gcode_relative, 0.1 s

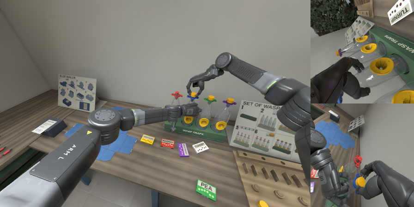R 638 -228 312, 0 0 -100, 63 78 0, 24, tips 15 27 124, 23 65 125, 6 66 125, -10 43 55, -22 42 51. L 631 -228 204, 89 -24 -38, 27 96 1, 53, tips 14 -12 124, 24 -81 125, 7 -79 125, -10 -43 56, -22 -42 51. Base. Head 0 36. Camera 84 -3 648, 80 0 -59, 0 -100 0

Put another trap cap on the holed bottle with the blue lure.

T1 G91 G1 X0.3 Y0.2 Z-0.6 A-0.4 B0.0 C-3.5 S9.2
T1 M100 (thumb) 0.2 3.1 -1.0
T1 M100 (index) 0.4 -1.2 0.7
T1 M100 (middle) -0.7 -1.7 -0.2
T1 M100 (ring) 0.1 -0.2 1.3
T2 G91 G1 X0.0 Y0.0 Z0.0 A0.0 B0.0 C0.0 S38.0
